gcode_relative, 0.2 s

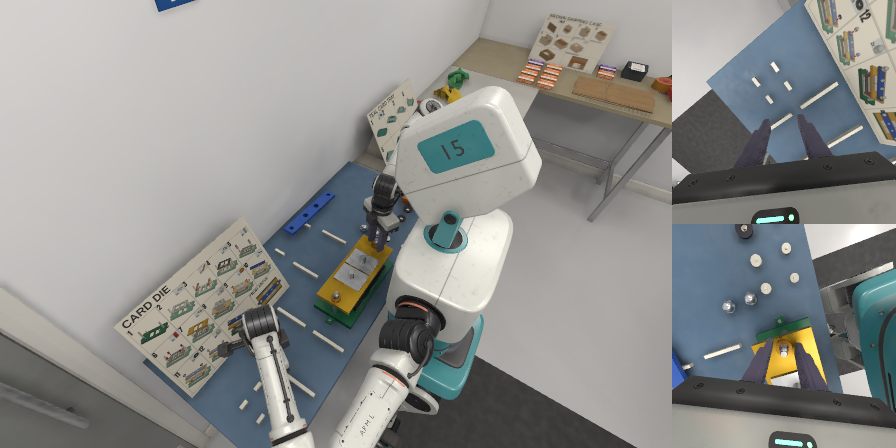R 277 -122 988, 1 0 -100, -87 50 -1, 41. L 312 385 1001, 0 0 -100, 87 -50 0, 50. Base. Camera 39 569 1896, 33 -57 -75, -86 -51 2

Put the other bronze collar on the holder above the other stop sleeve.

T1 G91 G1 X0.0 Y0.0 Z0.0 A0.0 B0.0 C0.0 S58.4
